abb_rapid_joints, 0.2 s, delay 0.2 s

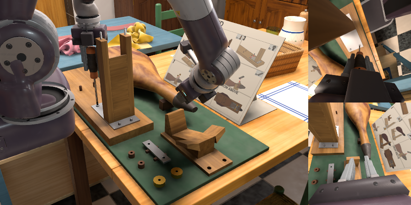R joints 18 11 71 69 68 53 10, 451 -140 923, 24 70 -67, 94 -1 33, 30. L joints -14 3 34 125 0 19 -111, 302 128 950, -1 0 -100, -82 57 1, 30. Torso joints 729. Base. Camera -29 -690 1310, 49 72 -50, 82 -57 -1
T_ROB_R: MoveAbsJ [17.6,11.2,71.1,69.2,67.7,53.1,9.9], vmax, fine, tool0;
T_ROB_R: g_MoveTo 30.0;
T_ROB_L: MoveAbsJ [-14.0,2.7,33.6,124.9,0.3,19.2,-111.1], vmax, fine, tool0;
T_ROB_L: g_MoveTo 29.8;
Set_torso [729.3];
Set_base [0.0,0.0,0.0];

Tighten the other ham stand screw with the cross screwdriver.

T_ROB_R: MoveAbsJ [17.6,11.5,71.3,69.0,68.0,53.0,9.5], vmax, fine, tool0;
T_ROB_L: MoveAbsJ [-14.0,2.9,33.9,125.0,0.3,18.3,-111.0], vmax, fine, tool0;
T_ROB_L: g_MoveTo 0.0;
Set_torso [738.3];
Set_base [-0.1,0.0,0.0];
